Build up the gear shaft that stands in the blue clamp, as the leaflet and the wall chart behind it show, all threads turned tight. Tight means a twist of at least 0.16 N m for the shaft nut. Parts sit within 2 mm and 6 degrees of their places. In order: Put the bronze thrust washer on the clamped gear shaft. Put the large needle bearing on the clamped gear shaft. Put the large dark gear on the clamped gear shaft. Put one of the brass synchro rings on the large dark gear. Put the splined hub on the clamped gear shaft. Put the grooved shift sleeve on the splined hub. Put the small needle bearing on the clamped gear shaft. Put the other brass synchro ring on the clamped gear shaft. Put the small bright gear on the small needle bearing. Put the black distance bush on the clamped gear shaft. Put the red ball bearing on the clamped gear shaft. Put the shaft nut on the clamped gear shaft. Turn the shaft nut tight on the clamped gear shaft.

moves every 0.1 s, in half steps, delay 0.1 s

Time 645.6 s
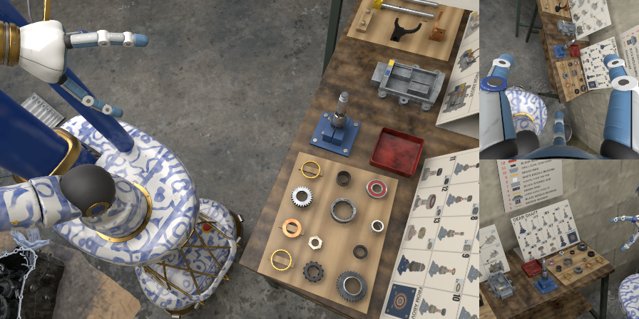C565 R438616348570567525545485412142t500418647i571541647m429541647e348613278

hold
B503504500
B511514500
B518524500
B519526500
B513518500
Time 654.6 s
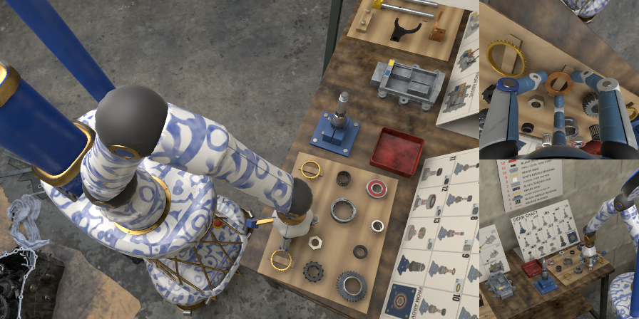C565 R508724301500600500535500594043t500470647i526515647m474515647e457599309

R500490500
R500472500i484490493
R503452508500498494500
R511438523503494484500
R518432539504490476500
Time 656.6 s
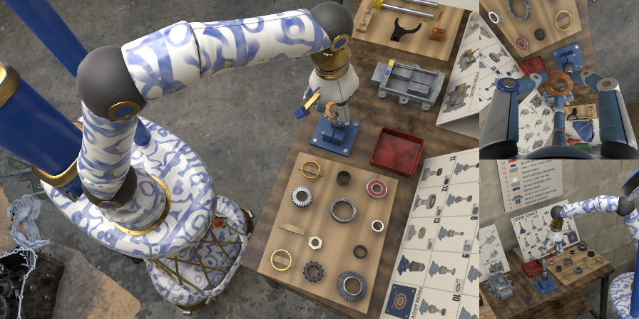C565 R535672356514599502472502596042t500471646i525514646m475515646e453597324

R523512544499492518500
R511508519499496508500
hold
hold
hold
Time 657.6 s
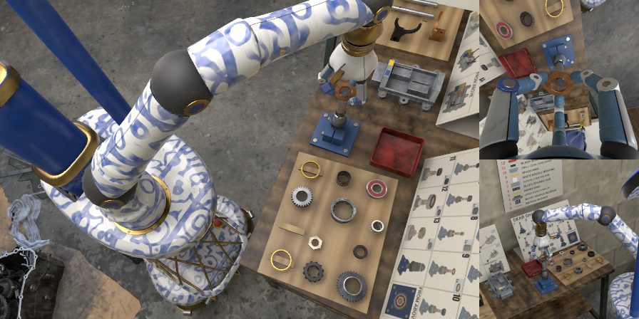C565 R542678367500600499466501594042t500471646i525514646m475515646e469610331

R500564500
R500556498
R500540498
R498520500
hold
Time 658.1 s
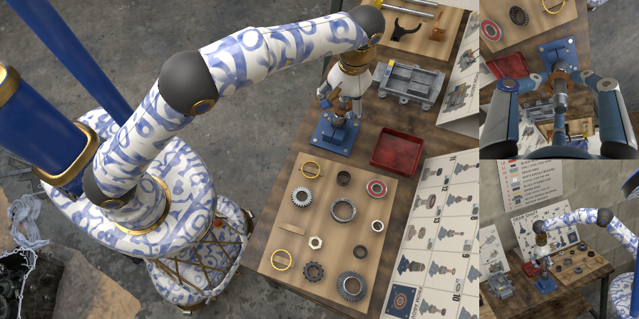C565 R542692367500600499466501594042t500471646i525514646m475515646e471612332

hold
hold
R500508500
R500518502
R500524500
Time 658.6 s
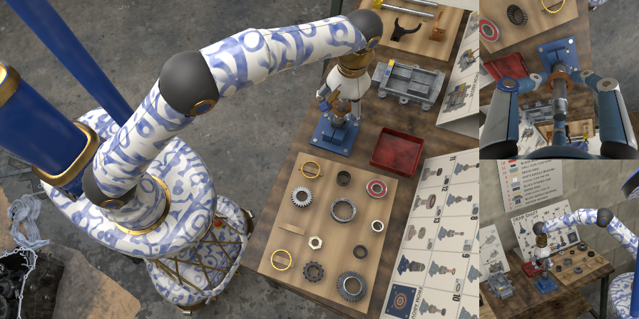C565 R542694368500600499466501594042t500471646i525514646m475515646e471612332

R500526500
R500524500
R498522500
R498518500
R500514500t500510496i488492495m512493495
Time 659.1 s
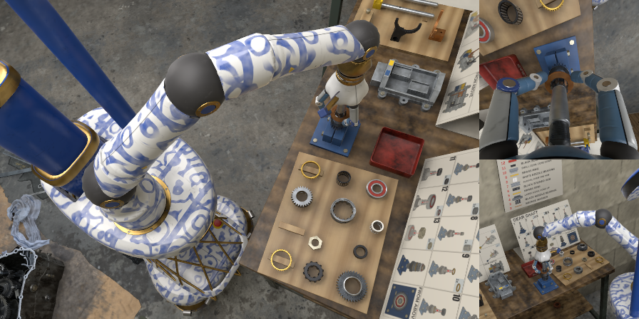C565 R542701368500600499466501594042t500471646i525514646m475515646e473614333

R500508500t500503499i496497499m504497499
Rt500499500i501500500m499500500
Rt500499500i501501500m499501500
Rt500499500i501501500m499501500
Rt500498500i502501500m498501500
Rt500495500i504503500m496502500
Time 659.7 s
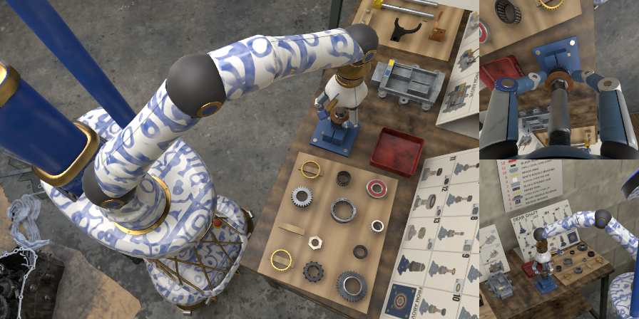C565 R542702368500600499466501594047t500469646i527516647m473516647e473614333

Rm496502500
Ri503502500
hold
hold
hold
R500480498
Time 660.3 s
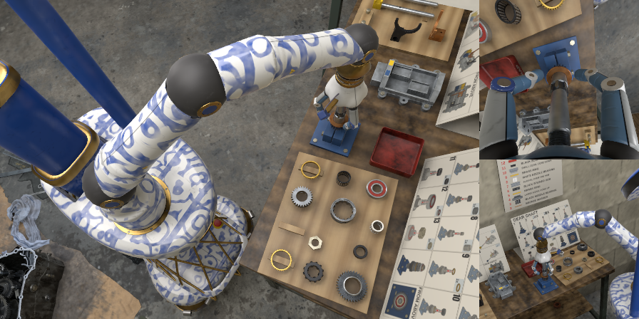C565 R542702368500600499466501594056t500464647i531518647m469518647e473614333

R500456498
R500428500
R500408502
R498400500500500496500
R498402494503500490500t500503500i497498500m503499500
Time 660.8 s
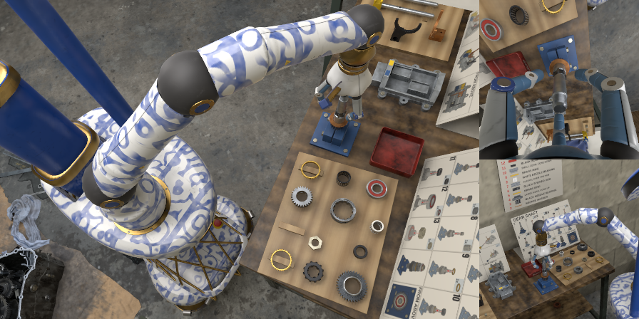C565 R542688368500600499466501594057t500464647i532518647m469518647e470611332

R498424472505500480500t500505500i495497500m505497500
R499454446508500470500
R499502428508500468500t500501500i498499500m502499500
R499544420508500472500t500506499i493496498m507496498
R501572424505500482500t500502499i498498499m502499499
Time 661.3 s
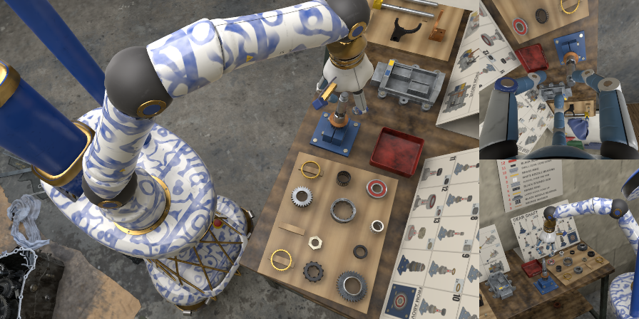C565 R542673358521598505466503594047t500468646i527516647m473516647e456598324

R500582430503500490500t500506499i493496498m507496498
R502588440500500502500t500499501i502501501m498501501
R504592444497500514500
R505592452492500526500
R505590460490500531500
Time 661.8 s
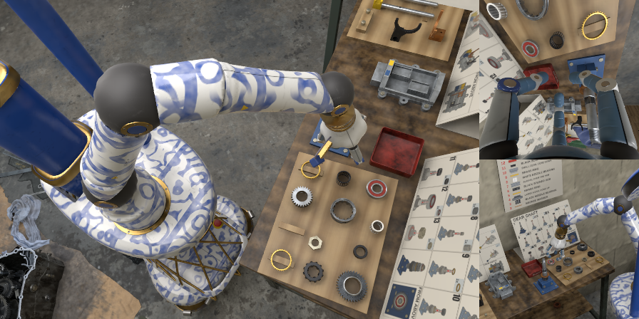C565 R543695340524597507466502594040t500471646i524514646m476514646e457599317

R504578470492500530500e570556504
R502564476494500526500
R501536488495500516500
R500512496498500506500
hold
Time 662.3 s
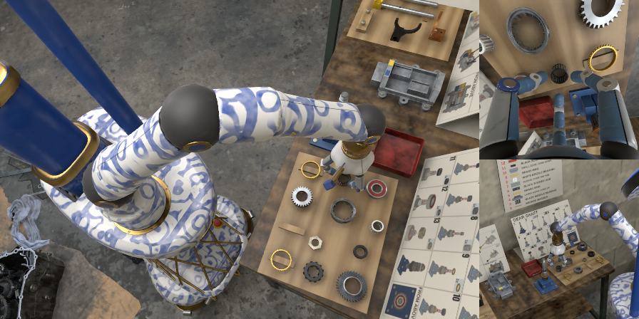C565 R543714332500600500465500594043t500471647i526515647m475515647e473612317

hold
R500518502
R500534502
R500534500
R500522500
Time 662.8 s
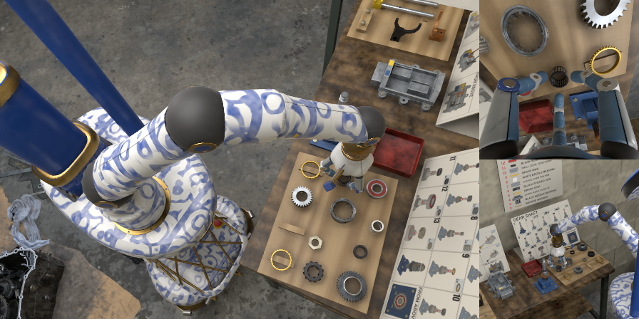C565 R543718332500600500465500594043t500471647i526515647m475515647e475614317

R498512500
hold
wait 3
Rt500503500i498499500m502499500
Rt500505500i496498500m504498500
Rt500505500i496498500
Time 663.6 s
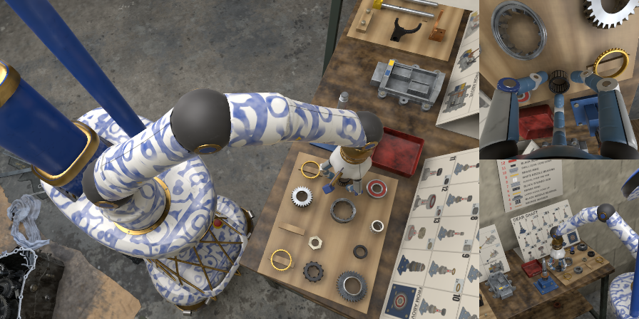C565 R543721332500600500465500594042t500471647i525515647m475515647e476615317

Rt500505500i496498500m504497500
Rt500505500i496498500m504497500
Rt500503500i496497500m504497500
Rt500503498i496498498m504498498
Rt500508496i490494495m510494495
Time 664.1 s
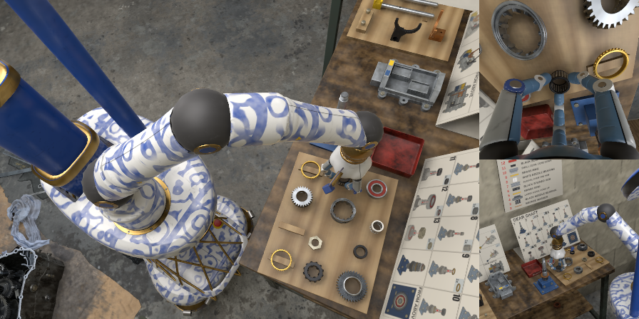C565 R543721332500600500465500594032t500477647i521512647m479512647e476615317

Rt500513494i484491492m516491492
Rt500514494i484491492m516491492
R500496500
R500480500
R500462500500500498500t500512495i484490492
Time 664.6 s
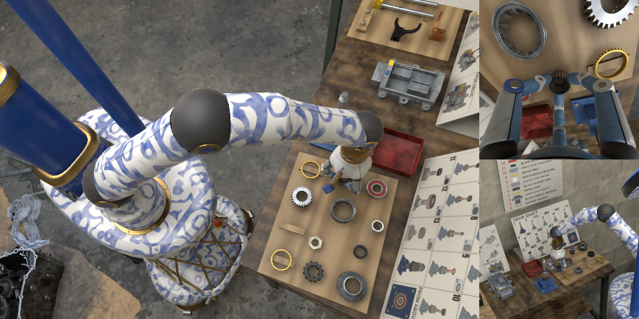C565 R543721332500600500465500594029t500478646i520512646m480512646e476615317

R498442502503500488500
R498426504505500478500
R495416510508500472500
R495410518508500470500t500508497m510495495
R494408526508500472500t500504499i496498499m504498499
